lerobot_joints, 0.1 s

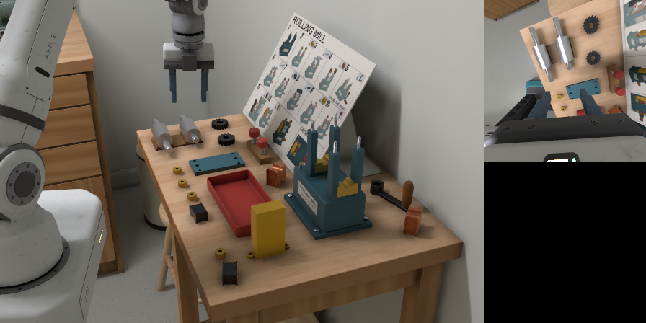R joints -60 33 93 3 57 -35, 334 487 1003, -6 -3 -100, 100 6 -7, 57. Torso joints 528. Base. Camera 396 -794 1551, 4 87 -49, 100 -6 -3
{"j1.pos": -59.6, "j2.pos": 33.0, "j3.pos": 93.1, "j4.pos": 2.9, "j5.pos": 57.1, "j6.pos": -35.5, "grip.pos": 52, "t1.pos": 528.4, "forward.pos": 0.0, "left.pos": 0.0, "turn_left.pos": 0.0}

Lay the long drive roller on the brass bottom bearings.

{"j1.pos": -65.2, "j2.pos": 35.6, "j3.pos": 93.6, "j4.pos": 1.5, "j5.pos": 51.9, "j6.pos": -37.2, "grip.pos": 52, "t1.pos": 528.4, "forward.pos": 0.2, "left.pos": 0.0, "turn_left.pos": 0.0}
